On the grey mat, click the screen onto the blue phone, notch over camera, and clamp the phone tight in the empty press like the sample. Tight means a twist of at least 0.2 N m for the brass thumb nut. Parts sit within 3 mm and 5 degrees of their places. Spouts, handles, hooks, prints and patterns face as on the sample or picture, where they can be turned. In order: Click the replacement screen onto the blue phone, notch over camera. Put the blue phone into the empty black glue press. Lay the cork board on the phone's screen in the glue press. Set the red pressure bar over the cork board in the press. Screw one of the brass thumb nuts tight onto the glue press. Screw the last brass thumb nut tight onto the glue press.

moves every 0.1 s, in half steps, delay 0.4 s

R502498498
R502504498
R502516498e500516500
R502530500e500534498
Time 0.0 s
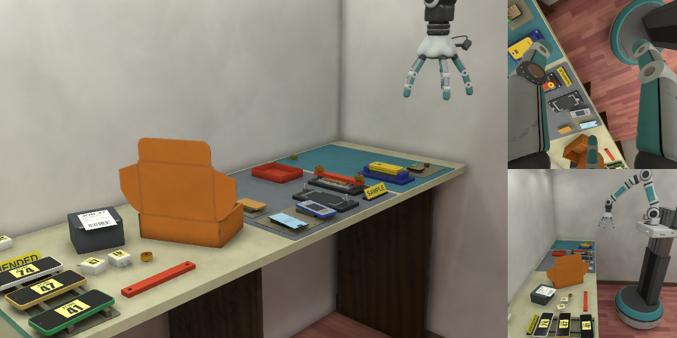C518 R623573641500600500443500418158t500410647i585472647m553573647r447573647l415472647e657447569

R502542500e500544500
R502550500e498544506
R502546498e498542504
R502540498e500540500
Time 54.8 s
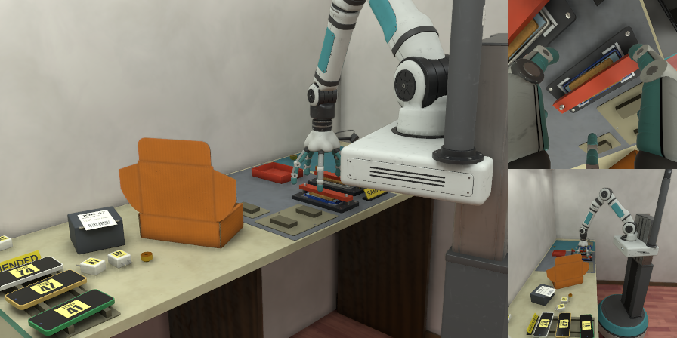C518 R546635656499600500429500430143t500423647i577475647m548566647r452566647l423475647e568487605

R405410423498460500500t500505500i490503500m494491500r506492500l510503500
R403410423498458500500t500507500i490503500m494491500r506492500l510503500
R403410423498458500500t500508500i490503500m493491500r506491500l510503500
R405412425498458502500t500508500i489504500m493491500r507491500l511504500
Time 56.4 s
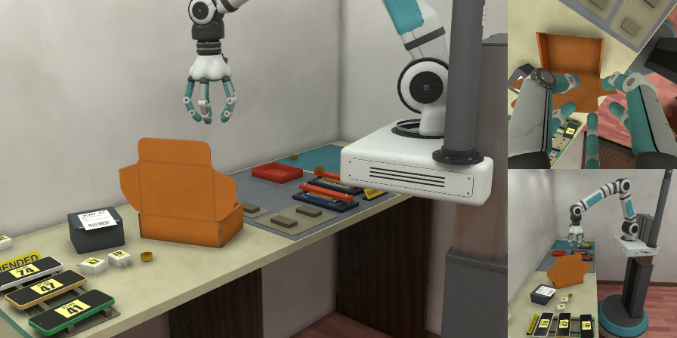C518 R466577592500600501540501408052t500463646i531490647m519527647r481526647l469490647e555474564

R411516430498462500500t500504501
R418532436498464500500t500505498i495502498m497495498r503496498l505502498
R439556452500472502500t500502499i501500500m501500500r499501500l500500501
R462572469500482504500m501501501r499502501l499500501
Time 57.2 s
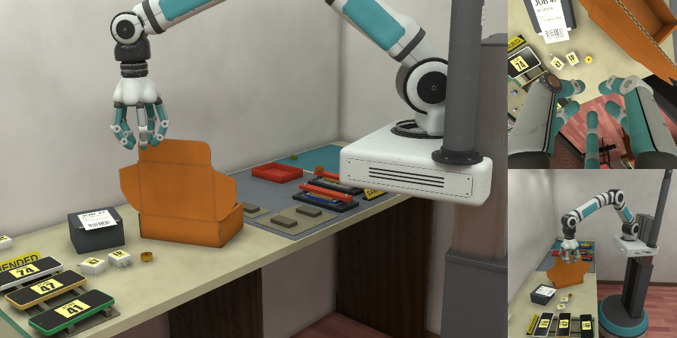C518 R430589564500600500581500442043t500470646i528491646m517523646r483523646l472491646e527493557

R504586502500500502500
R504584502
R504584500
R502584500
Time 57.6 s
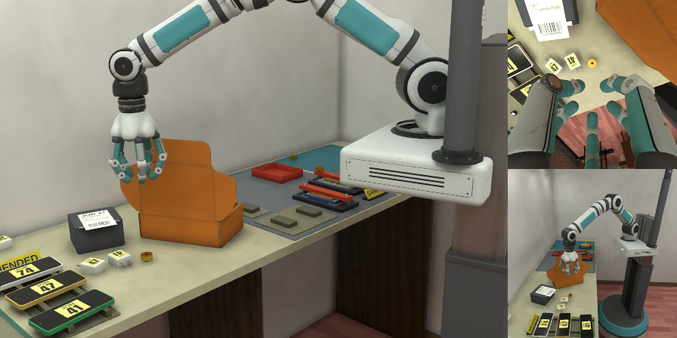C518 R429609563501600500582500442045t500470647i529491647m518525647r482525647l472491647e521500557

R502584500
R504584500
R504574500
R502560500
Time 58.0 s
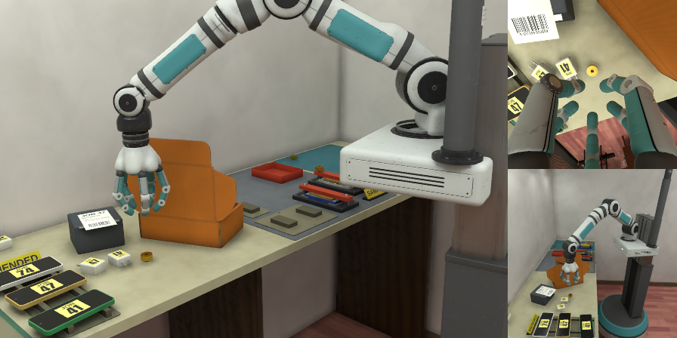C518 R429628563500600500582500442045t500470647i529491647m518525647r482525647l472491647e515509558

R502536500
R504518500
hold
hold
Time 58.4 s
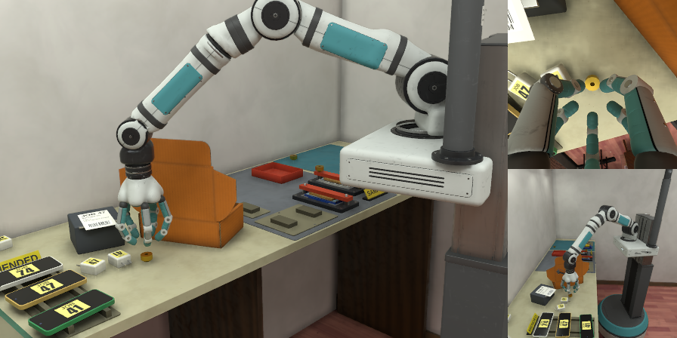C518 R429645563500600500582500442045t500470647i529491647m518525647r482525647l472491647e510519558

hold
hold
hold
R504496502
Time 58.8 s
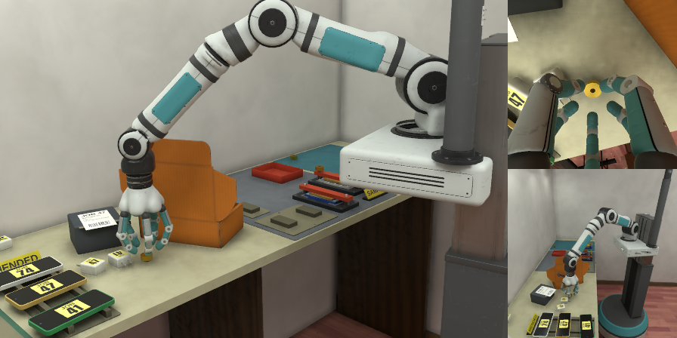C518 R429648563500600500582500442045t500470647i529491647m518525647r482525647l472491647e509520558

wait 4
R502498502
R502502504
R502506506
R502516504
R502524502
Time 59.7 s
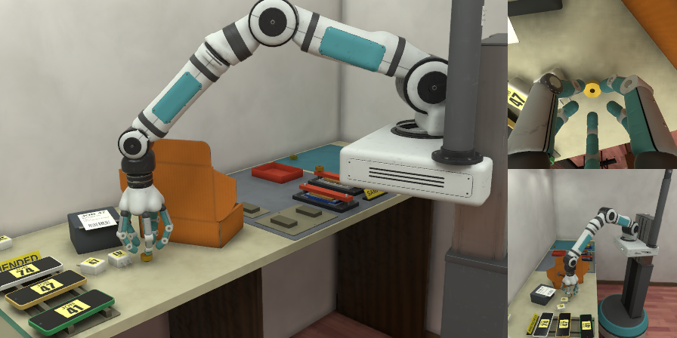C518 R430647564500600500582500442045t500470647i529491647m518525647r482525647l472491647e509520558

R502526502
R502520502t500502500i498501500m499498500r501498500l502500500
R502510500t500506500i495502500m497495500r503495500l505501500
R502504500t500509500i492503500m495493500r505493500l508503500
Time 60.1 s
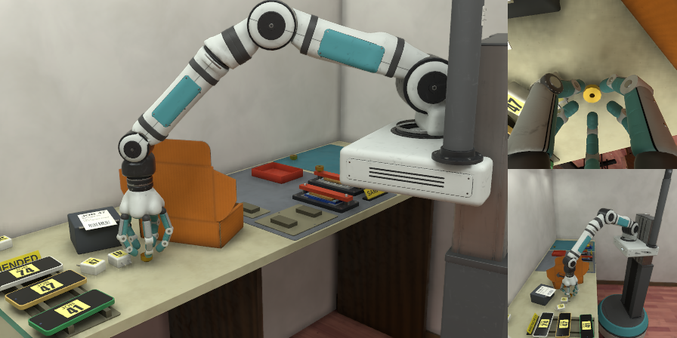C518 R429651565500600500582500442045t500470647i529491647m518525647r482525647l472491647e508523559

R502500500t500510500i490503500m494491500r506491500l510503500
Rt500506500i494502500m496495500r504495500l505502500
Rt500505500i494502500m496495500r504495500l506502500
Rt500504498i495501497m496495497r504495497l505502497
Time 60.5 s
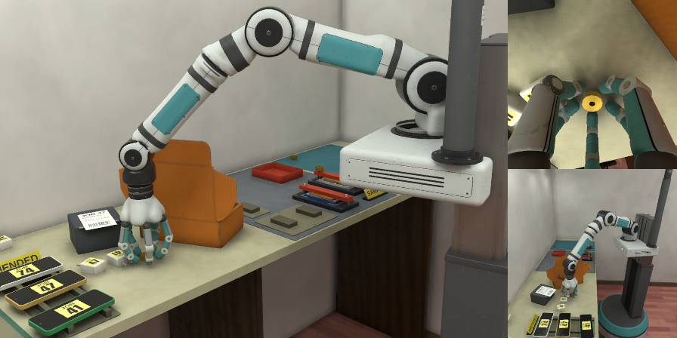C518 R429655565500600500582500442035t500475647i525492647m515521647r485521647l476492647e507526559

Rt500509495i488504493m492490493r508489493l512504493
Rt500514492i482505489m488485488r512484488l518506489
Rt500514492m488485489
Ri483505490
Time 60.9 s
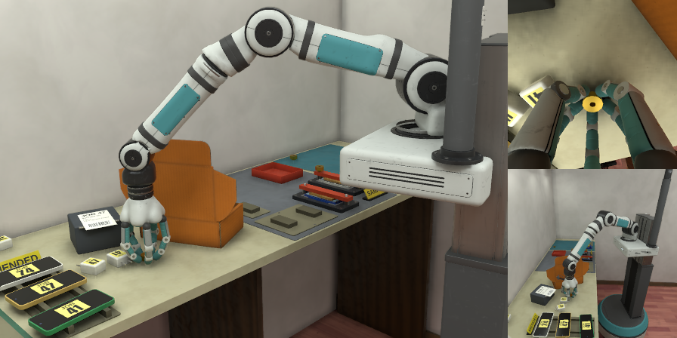C518 R429655565500600500582500442026t500480648i520494648m513517648r487517648l481494648e507526559

Rt500513493m489485490
hold
hold
R502494500
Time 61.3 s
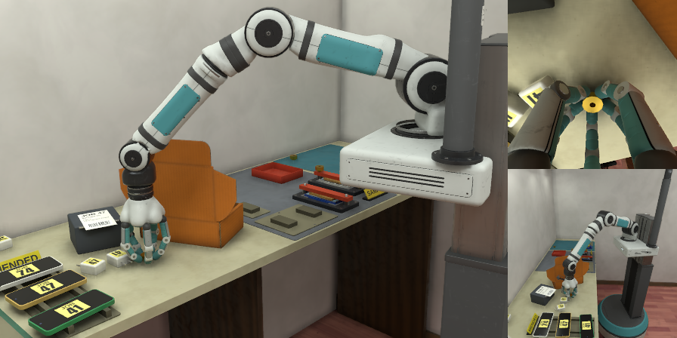C518 R429655565500600500582500442024t500481647i519494646m512516647r488516647l482494646e507526559

R504488498
R510478497498502500500
R519468489498508500500
R542462475500518500500
R565460458500530500500
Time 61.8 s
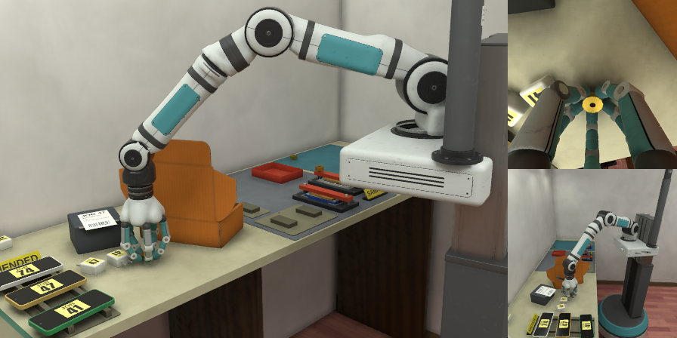C518 R429654565500600500582500442024t500481647i519494646m512516647r488516647l482494646e507525559

R586458446500540500500
R597458439500546500500
R601460437500548500500
R601460437500548498500
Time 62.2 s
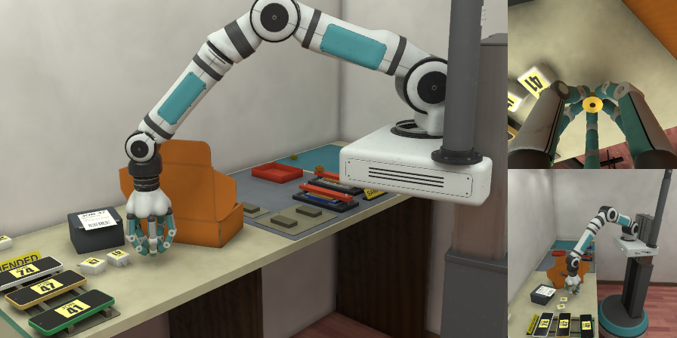C518 R438647559500600500573500432024t500481647i519494646m512516647r488516647l482494646e512514556

R604458443498546498500
R611460454498546498500
R621464484500542498500
R625468519500536498500
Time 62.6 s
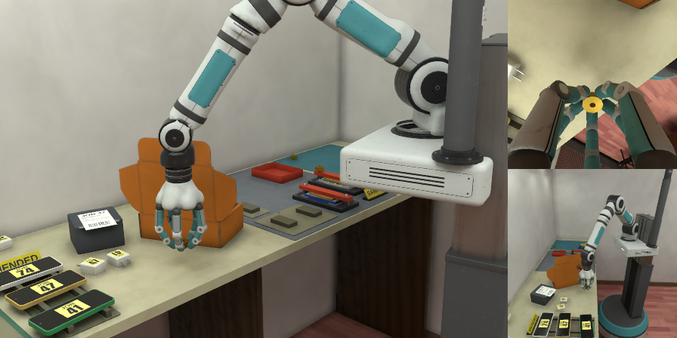C518 R459638546499600500545501410024t500481647i519494646m512516647r488516647l482494646e524496549

R615478554498524500500
R599488581500512500500m488486490r513486489l517505490
R588496596500504498500
R581498602
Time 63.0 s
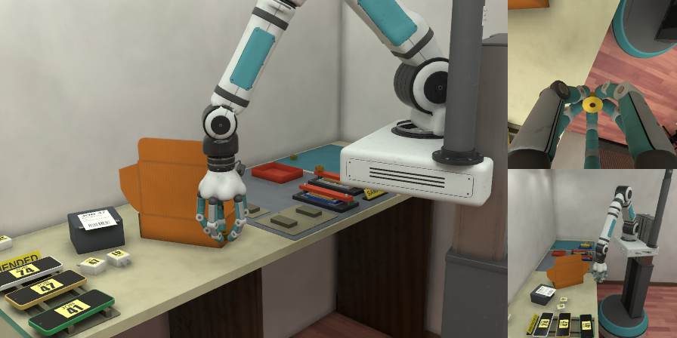C518 R485631542499600500514500401024t500481647i519494646m512516647r488516647l482494646e540482548

R577498604500500498500
R579498604
R579498604
R579498604
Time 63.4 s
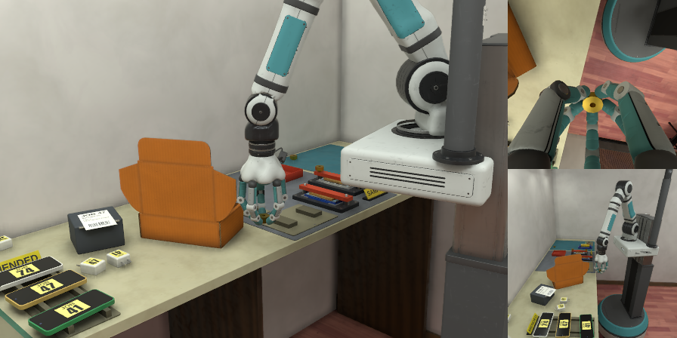C518 R504629562499600499509499400024t500481647i519494646m512516647r488516647l482494646e551476557

R577498604502500500500
R579498604
R579498606502500498500
R579498606
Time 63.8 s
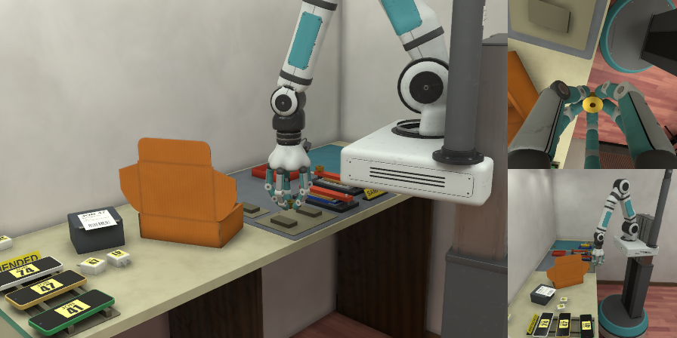C518 R521629584500600499508499400024t500481647i519494646m512516647r488516647l482494646e559473568

R579498606
R579498606
R579498606
R577498604
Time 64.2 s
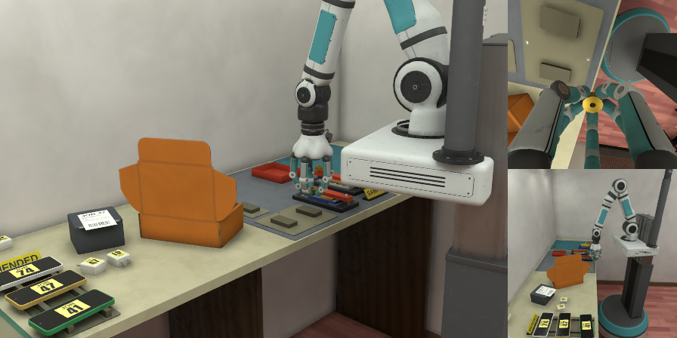C518 R538629607499600499508499400024t500481647i519494646m512516647r488516647l482494646e567473578

R570500593
R559504578502500498500
R538512553
R520516529
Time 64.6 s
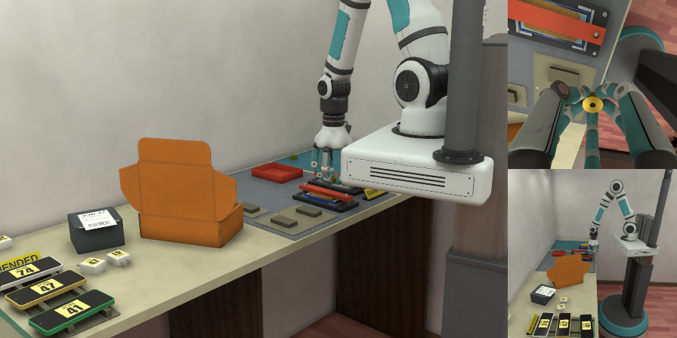C518 R554629629499600499508499400024t500481647i519494646m512516647r488516647l482494646e574475588

R507512513
R502508502
hold
hold
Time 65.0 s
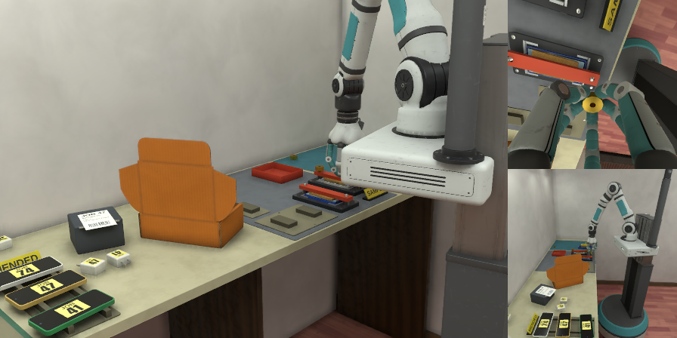C518 R563631641500600500507500400024t500481647i519494646m512516647r488516647l482494646e577479596

hold
Ri484504491m487486490r512485489l516504491
hold
R500500500
hold
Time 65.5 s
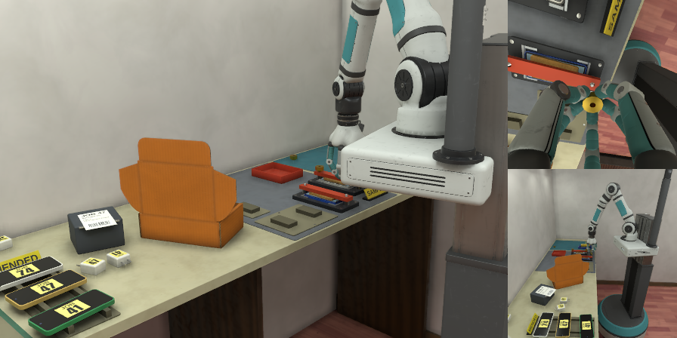C518 R563633642500600500507500400024t500481647i519494646m512516647r488516647l482494646e577479597

R500498498
hold
hold
R500504498
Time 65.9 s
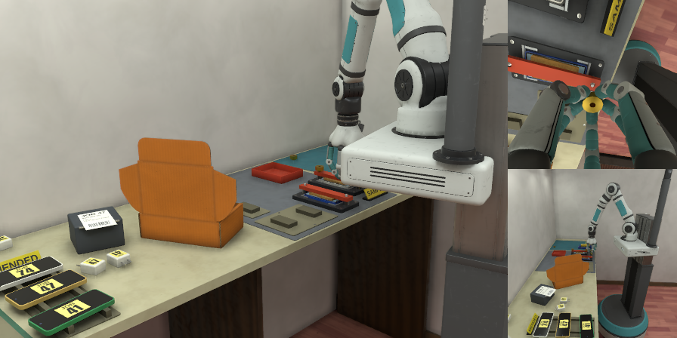C518 R563633642500600500508500400024t500481647i519494646m512516647r488516647l482494646e577480597

R500510500
R502524500
R502536498500498502500
R500538498
R500534498500500500500
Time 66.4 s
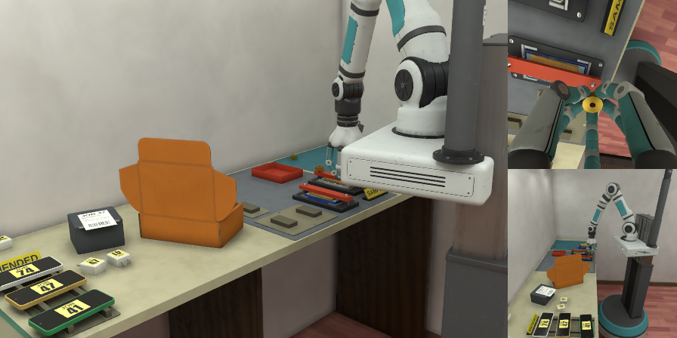C518 R563634642500600500508500400024t500481647i519494646m512516647r488516647l482494646e576480598

R502524498
R502512498t500514492m488486489r513486489l516506491
R502506500
R502504498500504500500
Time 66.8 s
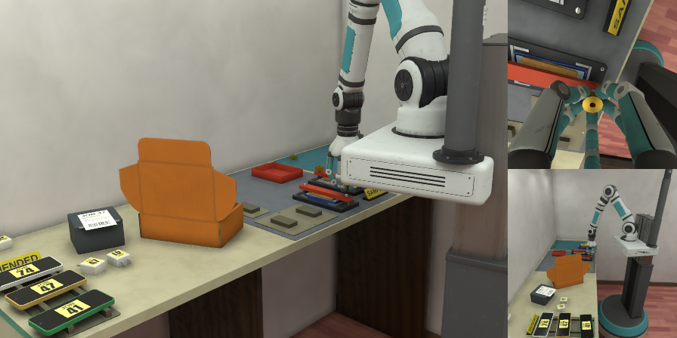C518 R563642642500600500508500400024t500481647i519494646m512516647r488516647l482494646e574485605

R500502498500524500500
R500502498500548500500
R502502498500574500500
R502502498500594500500
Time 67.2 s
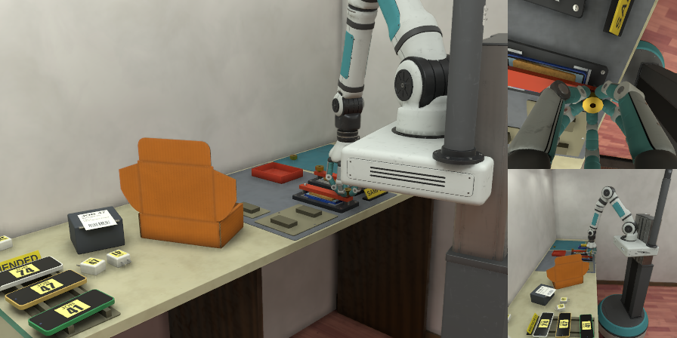C518 R563644642500600500507500400024t500481646i519495646m512517646r488516647l482494646e574487607

R500502498500602500500
R500502498500604500500
R500502498500606500500m487486490l516503491
R500502498500606500500
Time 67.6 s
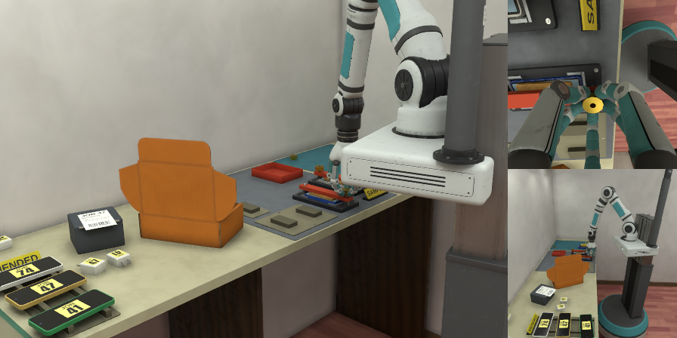C518 R563644642500600500457500410024t500481646i518494646m512516646r489517646l482495646e574487607

R500502500500604500500
R500502500498604500500
R500502500500606500500
R500502500500606500500
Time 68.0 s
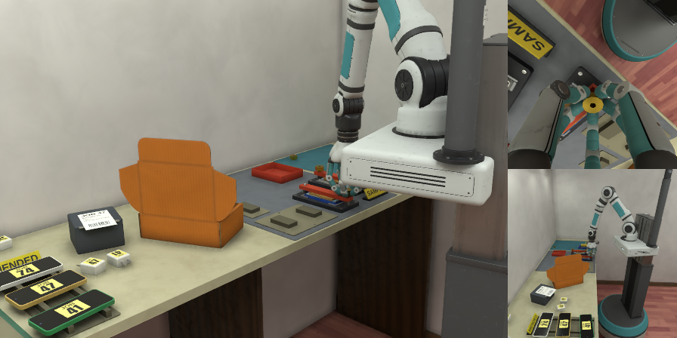C518 R563644642500600500406500467024t500481646i519494646m513516646r489517646l482494646e574487607

R500502500500606500500
R500502500500606500500
R500502500500604500500
R500502500500604500500
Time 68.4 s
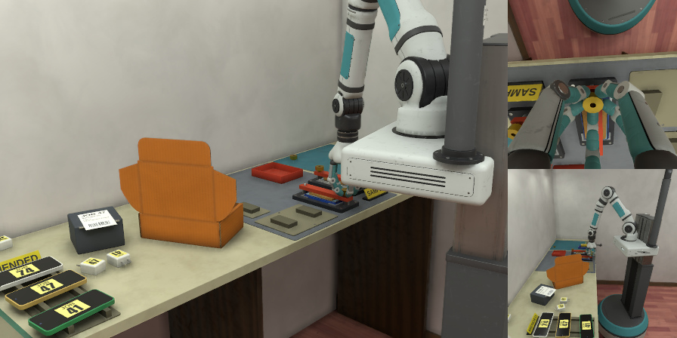C518 R563644642500600500410500543024t500481646i519494646m513516646r489516646l482494646e574487607

R500502500500606500500
R500502500500606500500i484506491r511485490
R500502500502604500500
R500502500502604500500
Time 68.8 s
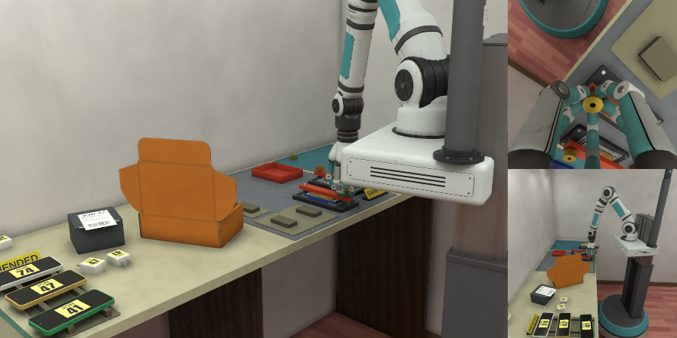C518 R563644641500600500467500594024t500481646i519494646m513516646r489516646l482494646e574487607

R500502502500606500500
R500502502500606500500
R500502502500604500500
R502502500500604500500
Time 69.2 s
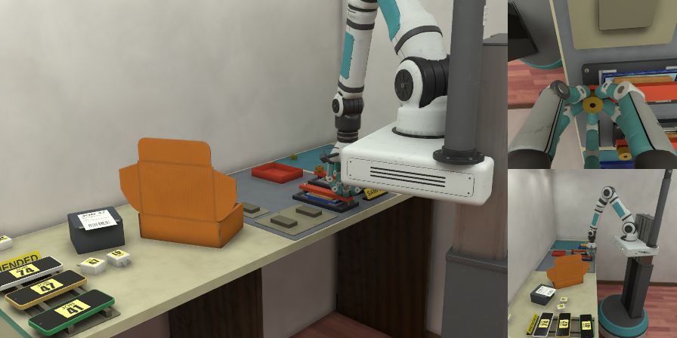C518 R563644641500600500543500590024t500481646i519494646m512516646r488516646l482494646e574487607

R502502500500606500500
R502502500500606500500
R502502500500606500500
R502502500500604500500
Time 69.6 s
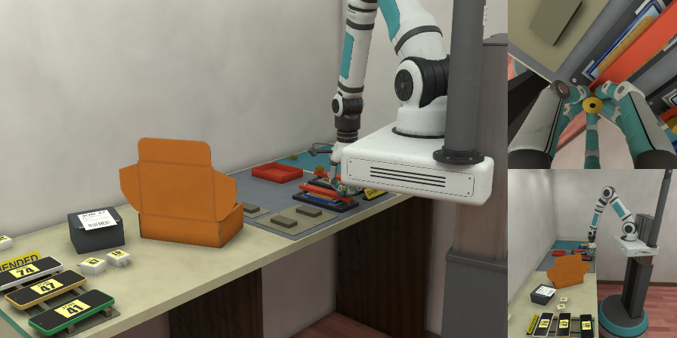C518 R563645641500600500594500533024t500481646i519495646m512516646r488516646l482494646e574487607

R502502500500604500500i484504491l515505491
R502502500500606500500
R502502500500586500500
R502502500500544500500
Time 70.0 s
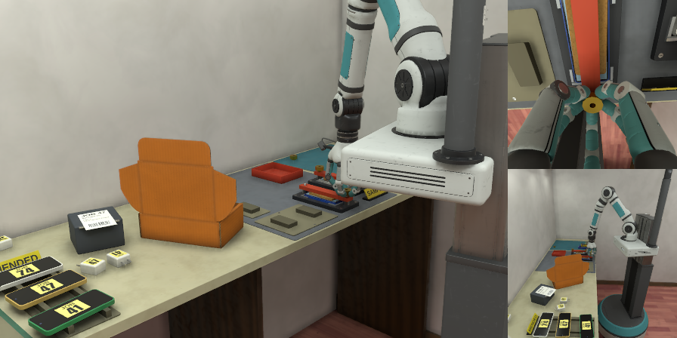C518 R563645642500600500590500456024t500481646i519495646m512516646r488516646l482494646e574487607

hold
hold
R502498500
hold
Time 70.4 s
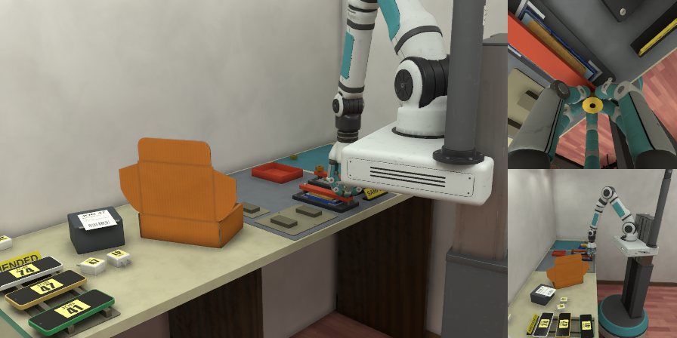C518 R563645642499600500551500414024t500481646i518495646m512516646r488516646l482494646e574487607

hold
Ri485504492r513486489
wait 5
R502500498t500507496i492502496m494493495r507492495l508502496
R502502498500502500500t500499500i499500500m500499500r500499500l501500500
Ri501500500m500501500r500501500l499500500
R502502498500496500500m500501500r500501500
R502502498500458500500t500499500i501500500m500501500
R502502498500418500500m501501500r500501500l499500500
